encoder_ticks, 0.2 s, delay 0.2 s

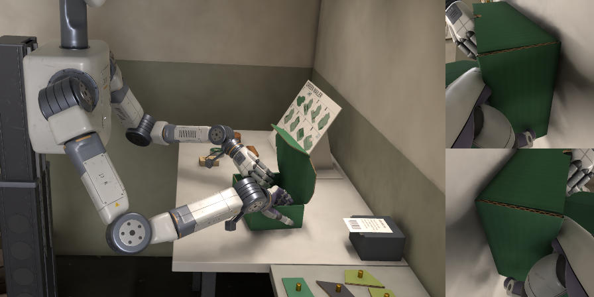R joints 26 23 -28 88 63 -46 -101, 649 -98 36, 80 10 -59, -13 99 0, 29, tips 15 25 124, 21 69 125, 4 69 125, -12 70 121, -28 72 109. L joints 21 31 -31 98 57 -40 -88, 618 131 38, 81 -2 -59, 3 100 -1, 30, tips 15 -25 124, 21 -70 125, 4 -69 125, -12 -70 121, -28 -72 109. Torso joints 694. Base. Camera 348 -1442 745, 7 93 -35, 100 -6 5
2347,2305,1726,3045,2761,1522,895,29,15,25,124,21,69,125,4,69,125,-12,70,121,-28,72,109,2291,2400,1699,3157,2694,1589,1051,30,15,-25,124,21,-70,125,4,-69,125,-12,-70,121,-28,-72,109,694,0,0,2048

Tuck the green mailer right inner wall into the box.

2343,2305,1741,3071,2748,1508,903,29,15,24,123,21,69,125,4,69,125,-12,70,121,-28,73,109,2292,2406,1706,3181,2685,1578,1059,30,15,-25,124,21,-70,125,4,-70,124,-12,-70,121,-28,-72,109,694,0,0,2048
